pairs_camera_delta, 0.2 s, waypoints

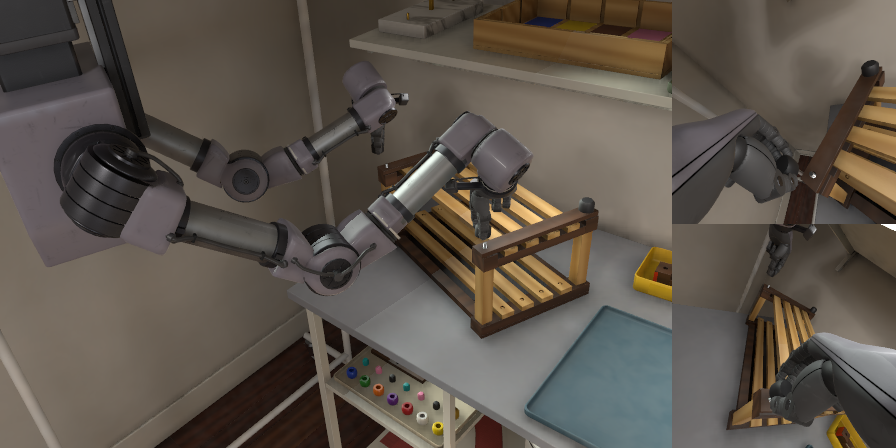R 273 7 1175, 10 84 54, 5 -55 84, 20, tips 15 30 124, 22 63 125, 5 65 125, -12 42 56, -28 39 51. L 101 -188 1493, 12 83 54, -5 55 -84, 21, tips 14 -29 124, 22 -64 126, 5 -65 125, -12 -43 55, -28 -40 51. Base. Camera 924, -11 -84 -54

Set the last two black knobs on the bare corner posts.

R: position x=+17 y=+2 z=+2 rotation rx=-0.2 ry=-1.3 rz=-0.8 grip=-15 thumb thumb_x=+3 thumb_y=+26 thumb_z=-10 index index_x=-1 index_y=-12 index_z=-4 middle middle_x=+0 middle_y=-16 middle_z=-7 ring ring_x=+0 ring_y=-1 ring_z=+1 little little_x=+0 little_y=+0 little_z=+0 | L: position x=+8 y=+12 z=-1 rotation rx=-0.9 ry=-6.5 rz=-3.6 grip=-15 thumb thumb_x=+4 thumb_y=-28 thumb_z=-11 index index_x=-1 index_y=+17 index_z=-6 middle middle_x=+0 middle_y=+12 middle_z=-6 ring ring_x=+0 ring_y=+1 ring_z=+1 little little_x=+0 little_y=+1 little_z=+1 | base forward=+0 left=+0 turn_left=+0.0
